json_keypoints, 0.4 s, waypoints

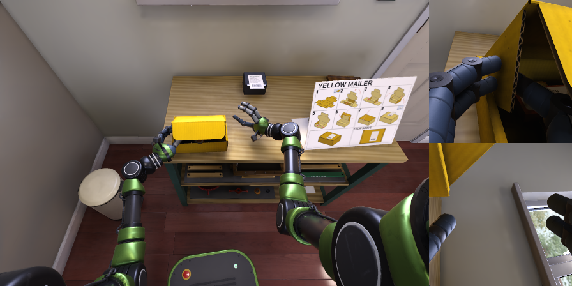R 694 -202 127, 58 76 28, -30 -12 95, 90, tips 0 -54 145, 12 53 147, -12 53 146. L 648 89 106, 94 -35 -4, -34 -94 7, 0, tips 0 9 144, 12 -7 146, -12 -9 146. Base. Head -8 55. Camera 105 -11 764, 57 -8 -82, -14 -99 0
{"right": {"points": [624.0, -294.0, 92.9, 710.0, -195.6, 75.0, 677.1, -209.0, 178.7], "thumb": [0.0, -53.9, 145.3], "index": [11.5, 52.6, 146.7], "middle": [-11.5, 53.0, 146.4]}, "left": {"points": [536.0, 130.7, 111.6, 644.9, 79.6, 107.0, 651.8, 98.3, 105.6], "thumb": [0.0, 9.0, 144.4], "index": [11.5, -7.4, 145.8], "middle": [-11.5, -8.8, 145.9]}, "base": [0.0, 0.0, 0.000], "head": [-0.138, 0.960]}

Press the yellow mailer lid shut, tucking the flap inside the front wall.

{"right": {"points": [676.1, -295.7, 112.9, 745.7, -190.9, 72.8, 685.4, -173.9, 163.0], "thumb": [0.0, -54.2, 146.0], "index": [11.5, 53.3, 146.8], "middle": [-11.5, 53.2, 145.6]}, "left": {"points": [536.1, 130.6, 111.2, 645.0, 79.4, 106.6, 651.9, 98.1, 105.1], "thumb": [0.0, 3.7, 142.3], "index": [11.5, -5.5, 145.2], "middle": [-11.5, -2.4, 143.5]}, "base": [-0.1, -0.1, 0.000]}
